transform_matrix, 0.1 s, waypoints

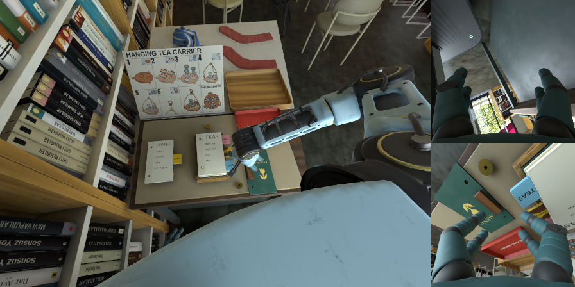R 326 -267 884, 15 -23 -96, 88 48 2, 55, tips 18 -35 131, 19 36 131, -19 35 131, -19 -35 131. L 184 86 649, 24 -71 -66, 88 -12 46, 112, tips 19 66 131, 19 -66 131, -19 -66 131, -19 66 131. Base. Head -27 60. Camera 111 -31 1529, 44 -23 -87, -46 -89 0
right matrix: -0.457 0.877 0.150 0.326 0.847 0.480 -0.228 -0.267 -0.272 0.023 -0.962 0.884; gripper: 0.055; thumb: 0.018 -0.035 0.131; index: 0.019 0.036 0.131; middle: -0.019 0.035 0.131; ring: -0.019 -0.035 0.131
left matrix: 0.404 0.882 0.244 0.184 0.693 -0.120 -0.711 0.086 -0.597 0.456 -0.660 0.649; gripper: 0.112; thumb: 0.019 0.066 0.131; index: 0.019 -0.066 0.131; middle: -0.019 -0.066 0.131; ring: -0.019 0.066 0.131
base: 0.000 0.000 0.000
head: -0.475 1.051

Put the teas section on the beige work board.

right matrix: -0.057 0.998 0.031 0.331 0.989 0.061 -0.132 -0.249 -0.133 0.024 -0.991 0.882; gripper: 0.054; index: 0.019 0.036 0.130; ring: -0.019 -0.034 0.131
left matrix: 0.410 0.878 0.249 0.183 0.692 -0.122 -0.711 0.085 -0.594 0.464 -0.658 0.650
base: 0.001 0.000 0.000
head: -0.474 1.049
